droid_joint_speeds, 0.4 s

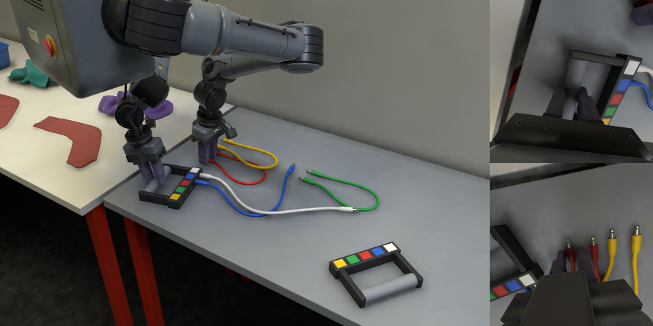R joints 70 10 -114 102 -59 -22 72, 287 22 814, -4 13 -99, 96 28 -1, 25. L joints 60 3 -127 125 -68 -56 61, 113 19 819, 11 -18 -98, 51 -84 21, 27. Torso joints 488. Base. Camera -375 -987 1589, 52 65 -55, 77 -64 -4

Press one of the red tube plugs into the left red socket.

[0.00, 0.00, 0.00, 0.00, 0.00, -0.01, 0.02, 1.00, 0.00, 0.00, 0.00, 0.00, -0.01, 0.00, 0.01, 1.00, -0.001, 0.000, 0.000, 0.000]
